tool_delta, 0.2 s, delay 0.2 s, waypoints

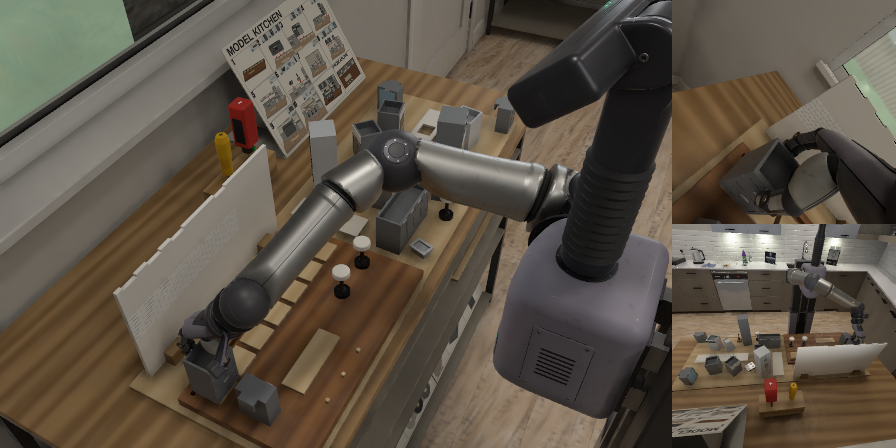R -241 870 604, 2 100 0, -88 2 47, 49, tips 13 8 104, 20 70 106, 5 69 106, -8 37 47. Base. Camera 993, -3 69 72, 100 4 0

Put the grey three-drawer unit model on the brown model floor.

R498499509500499499486t501515499i499492499m500493499r500500500 B500501500
